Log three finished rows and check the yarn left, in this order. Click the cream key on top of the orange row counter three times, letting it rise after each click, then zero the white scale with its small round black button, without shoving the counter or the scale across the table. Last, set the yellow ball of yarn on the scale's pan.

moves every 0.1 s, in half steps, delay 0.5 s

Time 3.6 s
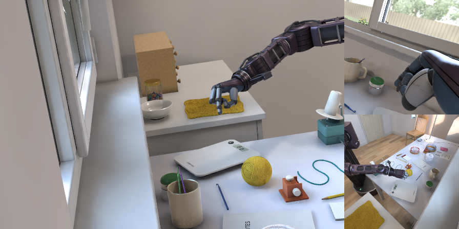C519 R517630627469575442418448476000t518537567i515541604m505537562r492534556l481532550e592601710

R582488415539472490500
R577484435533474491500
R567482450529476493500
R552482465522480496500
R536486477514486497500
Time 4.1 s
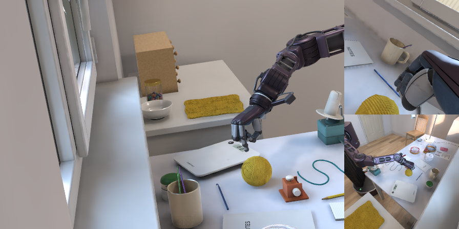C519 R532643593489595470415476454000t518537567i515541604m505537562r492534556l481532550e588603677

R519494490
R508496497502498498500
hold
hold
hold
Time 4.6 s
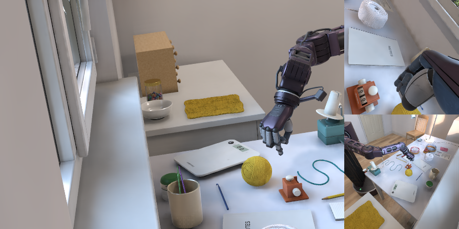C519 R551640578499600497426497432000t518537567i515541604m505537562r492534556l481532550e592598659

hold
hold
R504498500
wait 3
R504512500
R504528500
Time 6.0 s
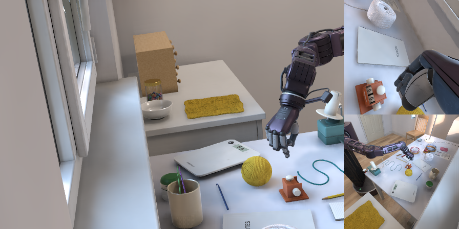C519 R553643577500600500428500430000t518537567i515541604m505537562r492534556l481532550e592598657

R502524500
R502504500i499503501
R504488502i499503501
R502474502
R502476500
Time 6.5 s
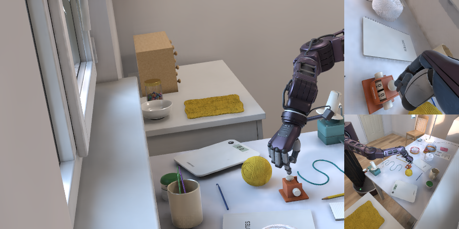C519 R554653576501600500428500430000t518537567i515541604m505537562r492534556l481532550e593603656

R502490498i500498500
R504512500i500498500
R502526500
R502522500
R502506500
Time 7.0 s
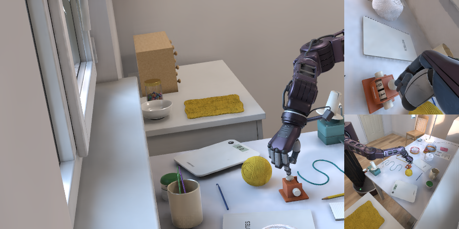C519 R553653577500600500428500430000t518537567i514542605m505537562r492534556l481532550e593604656

R504488502
R502474502
R502476500
R502488498
R504512498
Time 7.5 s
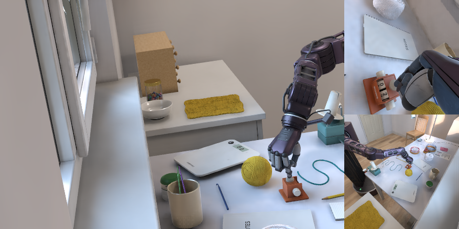C519 R553656576500600500428500430000t518537567i515540604m505537562r492534556l481532550e594605656

R502526500
R502522502
R502506502
R502488502
R502472500
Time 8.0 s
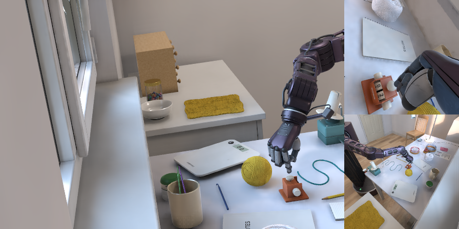C519 R554653576500600500428500430000t518537567i515540604m505537562r492534556l481532550e593603656

R502458500
R504456500
R504470500
hold
hold
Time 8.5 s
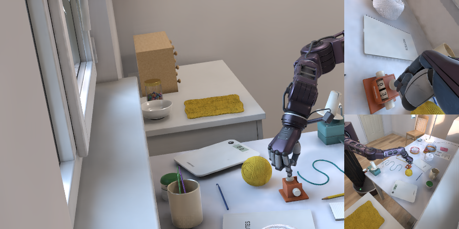C519 R554655577500600500428500430000t518537567i515539604m505537562r492534556l481532550e594605656

hold
R499480512500502502500e493482513
R493464529500506502500e487476531
R482460561500512500500
R476472586500516500500
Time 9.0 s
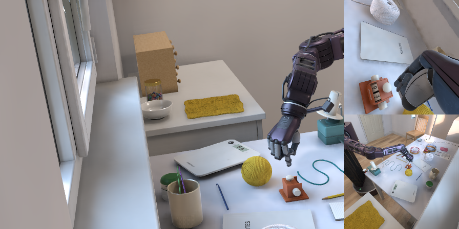C519 R554648577500600500428500430000t518537567i515540604m505537562r492534556l481532550e593601657

R470484604500518500500
R468494607500518500500
R467498609500518498500
R467498611500520500500
R467498611500522500500
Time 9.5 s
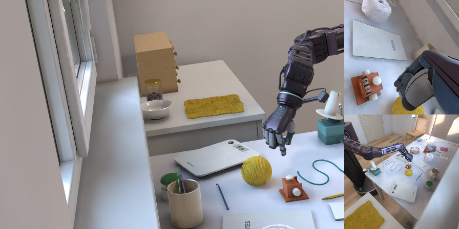C519 R552643582500600500426500433000t518537567i515540604m505537562r492534556l481532550e590598663

R467498609502524500500e507492577
R468498607502522500500e509490571
R467498609500522500500e513486574
R467500609500522500500
R467500609500522500500
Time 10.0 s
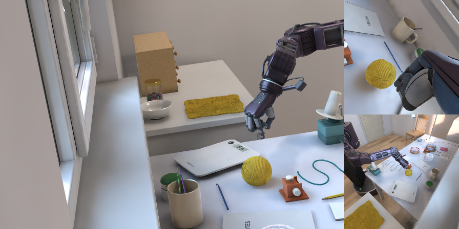C519 R542641612499600499415499448000t518537567i515540604m505537562r492534556l481532550e587597686

R470510606502522500500
R470526602502520500500
R474550586500518500500
R479568568500516500500
R488566545500514500500
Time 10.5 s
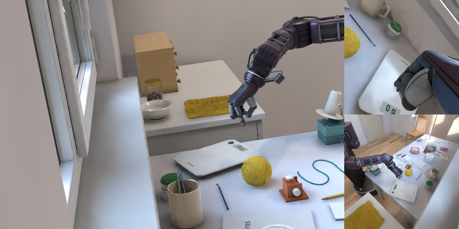C519 R532641640499600500406499466000t518537567i515540604m505537562r492534556l481532550e590595705

R493548527500510500500
R499524512
hold
R502500498
hold
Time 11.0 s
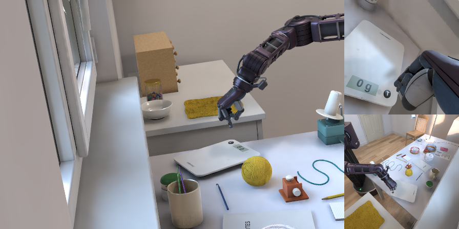C519 R525652662500600500402500481000t518537567i515540604m505537562r492534556l481532550e593596715

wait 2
R504508498
R504516498
R504522500
R502524500
R502526500
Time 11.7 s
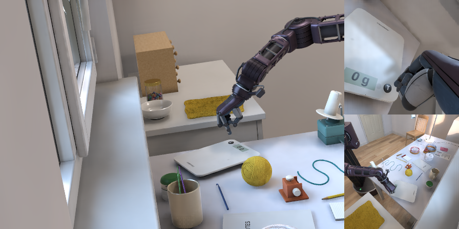C519 R524657664500600500401500484000t518537567i515540604m505537562r492534556l481532550e594598716

R502526498
R502516498
hold
hold
R502484496502498500500
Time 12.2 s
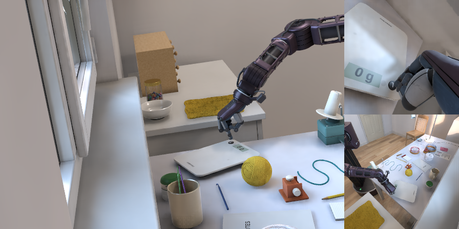C519 R525662664500600500401500484000t518537567i515540604m505537562r492534556l481532550e593599715

R505458490502494500500
R506426474500492500500i500502500
R510406457500490500500i500501500
R512410435500488500500
R514426413500486500500e482486458
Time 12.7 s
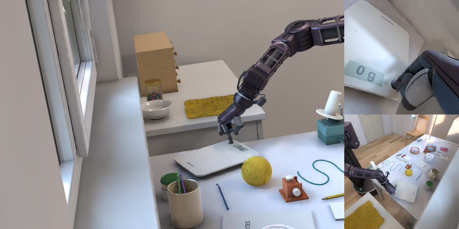C519 R525664664499600500401499485000t518537567i515539604m505537562r492534556l481532550e593600714

R518454397500484500500i500501500e477488442
R519478389500484500500e477498427
R521492383500484500500i500501500
R521498381500484500500i499503501
R521500383500486500500
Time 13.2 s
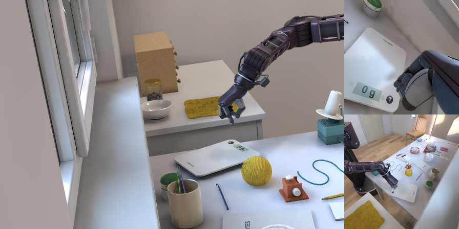C519 R527645654499600500403499476000t518537567i515538604m505537562r492534556l481532550e593596713

R521498383500486500500i500501501
R521498385500486500500i500501500
R520498393500488502500i500501500
R516498413500490502500
R512498441500492502500i500499500
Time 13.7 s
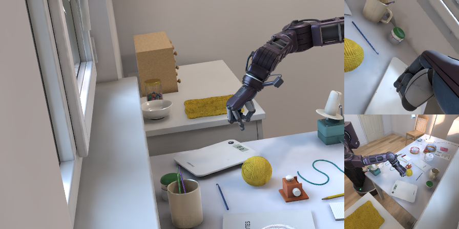C519 R531641625500600500407500463000t518537567i515538604m505537562r492534556l481532550e588596695

R507498471
R505498490i500499500
Ri500501500
hold
hold
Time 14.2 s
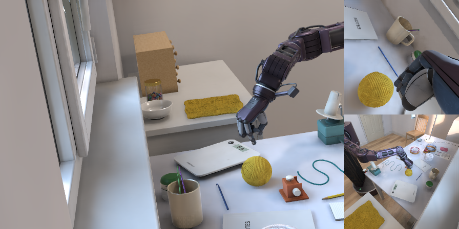C519 R536641600500600501411500454000t518537567i515540604m505537562r492534556l481532550e588597672

Rt500500503i499506502m500500501
Rt498497516i498524504m499502510r499500504l500500501
Rt497481532i498548499m498522529r498506523l500499512
Rt496455531i502560488m498555532r496540540l497518534
Rt496437507i503550482m499568517r496569529l492552533
Rt497450493i503531483m500550501r497565510l490571508
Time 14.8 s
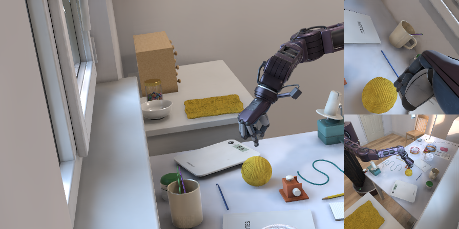C519 R536641597499600500412500453000t518537567i515538604m505537562r492534556l481532550e589598669

Rt498472487i503512490m501523494r502538494l495556486
Rt500489492m500509496r503515493
Rt501496495r502508495l502507492
R502506500t501505505i501487510m500490509r501492507l503495505
R502522500t500511508i500487510m500489509l502495505e500502500
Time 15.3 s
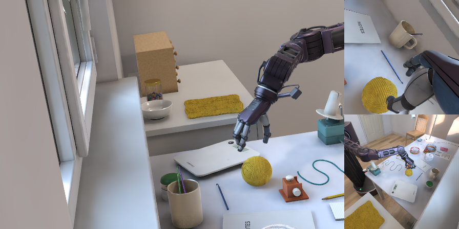C519 R536641597499600500412500453081t513497603i515598600m503584598r486567597l478548585e589598669

R502542500t500511508i500490507m500489508l502495505
R502556500t500508505i500495503l501496503
R504564500t500505503i500493503m500497501
R504566500t500494496i500498501m500499500
R504558500t500498499
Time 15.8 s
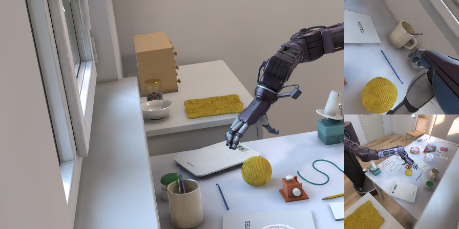C519 R536642597499600500412500453081t513470591i518608592m503608594r489608590l475602574e589598669

R502546500t500500499
R502528500t500503501
R502512500t500504502
Rt500514505i500492503m500495501
Rt500499500i500501500m500501500
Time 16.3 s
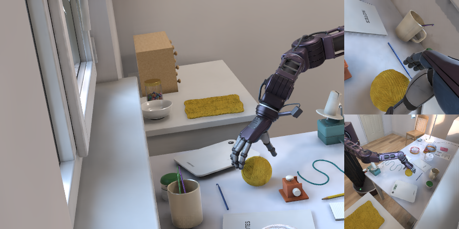C519 R537656597500600500412500453081t513481599i518594601m503596601r489598598l477592582e590603668

Rt500498499i500502499m500501500
Rt500498500i500498502m500497503r500494503l499494504
Rt500510504i500488504m500489504r500488504l499488507
Ri500487504m500488503r500488504
Rt500510503i500487502m500489501r500490502
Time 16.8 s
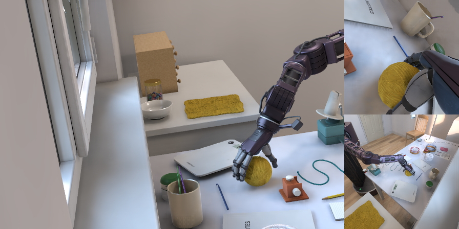C519 R536663597499600500412500453081t513485600i518594601m503596601r489598598l477592583e591607667

Rt500499499i500502499m500495500r500494500
Rt500494497i500505498m500495500r500496500
Rt500499500i500503500m500500501r500497500
Rt500509503i500495502m500497501r500498500
Rt500499501i500495501m500498500r500498500
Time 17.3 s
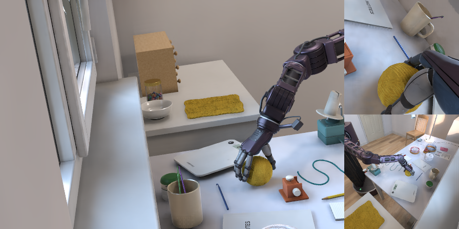C519 R536663597499600500412500453081t513491603i518584606m503587605r489587602l477580590e591607667

Rt500504501i500498500
Rt500501500i500502500m500500499
Rt500511502i500501500m500501500
R502496500t500514502i499497500m500499500
R502478500t500511502i499494501m500497500
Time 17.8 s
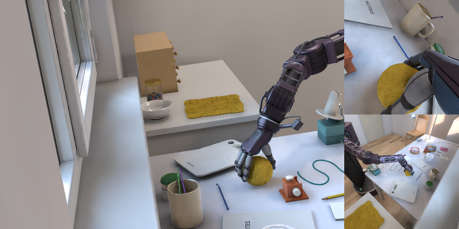C519 R536663597499600500412500453079t513491603i518585606m503581606r489580602l477578590e591607667

R502456500t500513503i500489501m500489500r500495500l500497501
R504438500i500490500m500488499r500494500l500496501
R504436500
R502456500t500514502i500495500m500491499r500499500
R502480500m500492500r500499500
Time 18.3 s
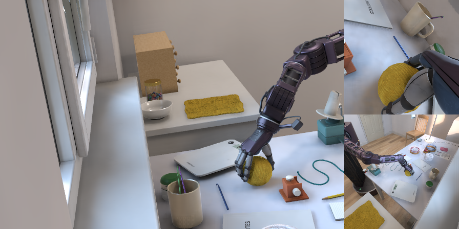C519 R536663597499600500412500453074t513495604i518584606m503581605r489579602l477579590e591607667

Rr500499500
hold
Rt499510501i500495500m500492499r500498500l499502499
R499498508
R490498521500502500500
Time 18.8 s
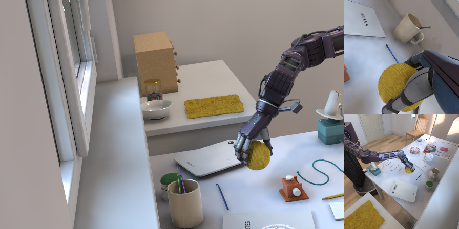C519 R536650597499600500412499453068t513497605i517577606m503578605r489575602l477572592e589602668

R478498542500506500500t499510501i501495500m500492500r500498500l500502499
R466496561500508500500e494494538
R459496574500508500500e494492544
R454494584500510500500t499510500r500498500l499502499e495492548
R449494592500512500500e497494548
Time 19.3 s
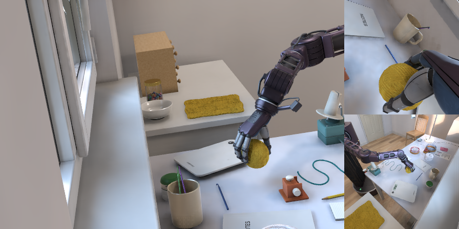C519 R536650598499600500412500453063t513500606i517576606m503576605r489574602l477571593e589601669

R447492593500512500500
R447496593500510500500t500506500m500495500r500498500l499501499
R451504590500510500500t500503500i500499500m500496500l499501499
R459518576500510502500t501500500i500501500m500497500r500499500l499501499
R471534553500510502500t501499500i500502500l500502498
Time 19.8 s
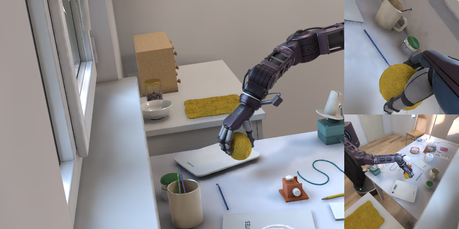C519 R526650615500600500409500459060t512502606i518574606m503574605r489572602l478570593e588600678

R485542531500508502500t501498500m500498500
R495536512500508500500t500499500
R500522502m500498500
R502510500
hold
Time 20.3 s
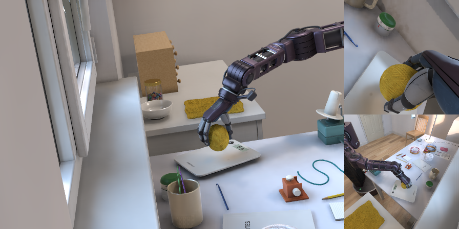C519 R513652636500600500405500468060t512501605i518574606m503573605r489571602l477568594e587600686

Rt500500499
hold
Rm500499500
Rt500500501
Rt500499501i500501500m500501500r500501500l500501500
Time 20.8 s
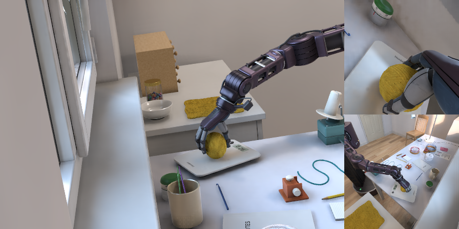C519 R511658639500600500404500472062t513499605i518575606m503572606r489571602l477570591e588604685

Rt500497501i500504500m500504500r500504500l500504500
Rt500496500i500506500m500506500r500506500
Rt500486495i500517496m500522497r500524497l500517493
Rt501480490i500517495m500521496r500520497l500520490
Rt500486493r500517496
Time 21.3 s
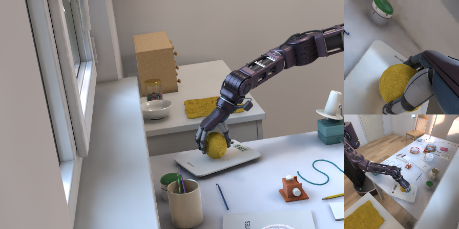C519 R511658639500600500404500472064t513497605i518575606m503572606r489571602l477570591e588604685

Rt500498498l499508495
hold
hold
hold
R504494500
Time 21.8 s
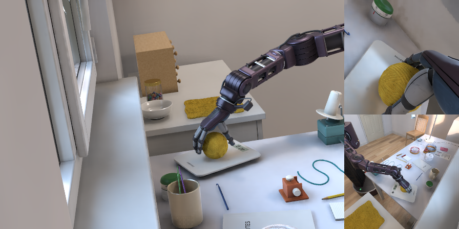C519 R511659639500600500404500472081t513484601i518590603m503591604r489591601l477586586e588604685

R502476500
R502454500
R506424499
R512402501
R527394507e498450542
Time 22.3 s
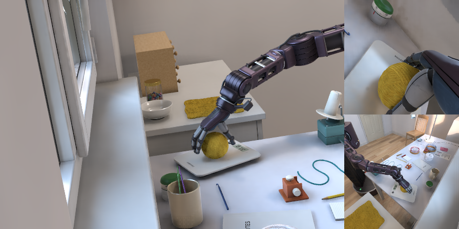C519 R511658639500600500404500472081t513483599i518595601m503597602r489597598l476594581e588604685

R541406512e503458553
R543426512
R533448509
R518472504
R508490501
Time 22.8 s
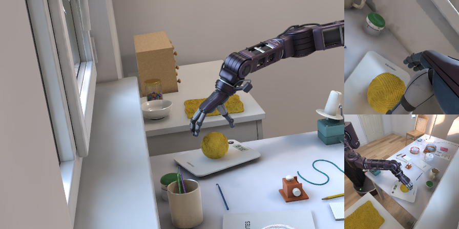C519 R511645639500600500404499472081t513483599i518596601m503597602r489597598l476594581e587598688

hold
hold
hold
hold
hold
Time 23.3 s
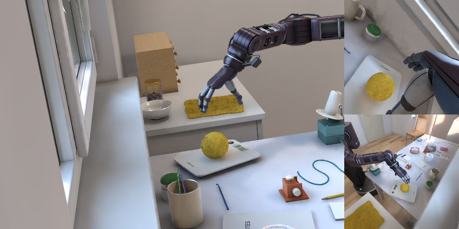C519 R519628642499600500404499472081t513483599i518596601m503597602r489597598l476594581e588592698

hold
hold
hold
hold
hold
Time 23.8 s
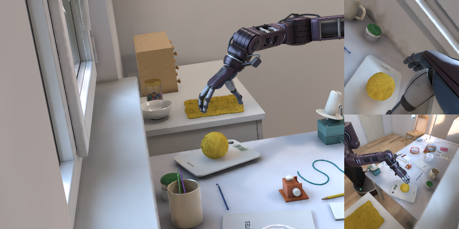C519 R519628642500600500404500472081t513483599i518596601m503597602r489597598l476594581e588592698

hold
hold
hold
hold
hold
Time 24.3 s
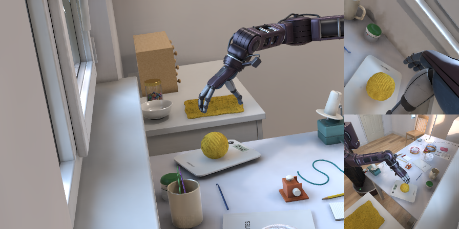C519 R519628642500600500404500472081t513483599i518596601m503597602r489597598l476594581e588592698

done
